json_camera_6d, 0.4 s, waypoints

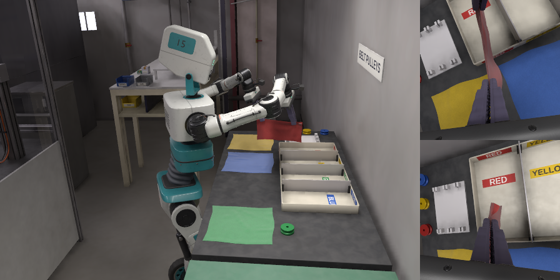R 440 -95 2014, 35 78 52, -37 62 -69, 3. L 284 -115 2084, 41 87 27, -41 44 -80, 3. Base. Camera 844, -5 -93 -36
{"right": {"position": [0.440, -0.095, 2.014], "rotation": [0.859, -0.046, -0.511, -0.375, 0.622, -0.687], "gripper": 0.003}, "left": {"position": [0.284, -0.115, 2.084], "rotation": [0.814, -0.214, -0.539, -0.412, 0.442, -0.797], "gripper": 0.003}, "base": [0.000, 0.000, 0.000]}

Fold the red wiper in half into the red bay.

{"right": {"position": [0.500, -0.101, 2.022], "rotation": [0.875, -0.091, -0.475, -0.263, 0.734, -0.626], "gripper": 0.006}, "left": {"position": [0.334, -0.114, 2.074], "rotation": [0.840, -0.257, -0.477, -0.308, 0.498, -0.811], "gripper": 0.000}, "base": [0.000, 0.000, 0.000]}
